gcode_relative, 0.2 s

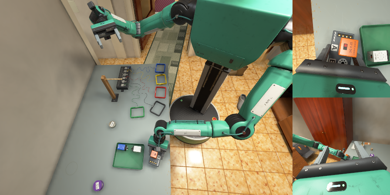R 473 -389 570, 45 89 -12, 89 -45 2, 78. L 671 -10 42, 53 19 -83, 34 -94 -1, 65. Camera 759 97 922, -36 -40 -84, -63 77 -10

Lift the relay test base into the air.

T1 G91 G1 X16.1 Y29.6 Z-33.8 A-4.0 B-1.1 C5.1 S55.8
T2 G91 G1 X-7.2 Y-3.6 Z32.4 A0.7 B-1.2 C-6.5 S54.5
